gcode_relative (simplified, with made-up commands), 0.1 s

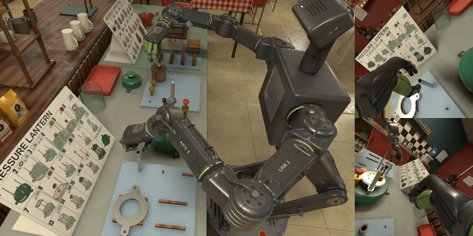R 565 -187 252, 15 35 -92, 36 85 38, 0, tips 15 42 123, 24 50 125, 6 50 125, -10 41 60, -21 40 55. L 559 204 144, 5 -1 -100, -99 14 -5, 33, tips 15 -23 124, 23 -70 125, 6 -71 125, -10 -40 66, -21 -39 60. Base. Camera 408 705 808, 3 -71 -71, -99 -9 5

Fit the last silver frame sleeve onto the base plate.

T1 G91 G1 X0.0 Y0.0 Z0.0 A0.0 B0.0 C0.0 S0.1
T2 G91 G1 X0.0 Y-0.1 Z-8.0 A0.0 B0.0 C0.0 S32.8
